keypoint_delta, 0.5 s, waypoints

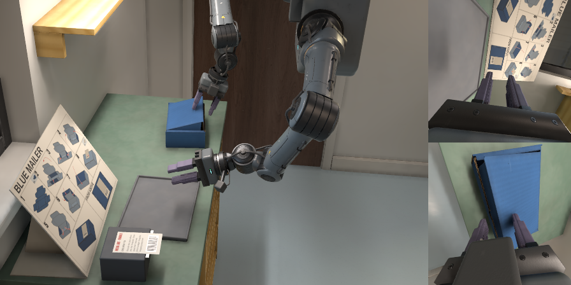R -12 897 1731, -35 94 0, -93 -35 -1, 52. L -86 876 1277, -96 28 -1, -28 -96 0, 30. Base. Camera 993, 2 51 86, 100 -3 0

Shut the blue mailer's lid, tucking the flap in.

R464506500581491499580539499 L522522365499469503487471503 B500500500
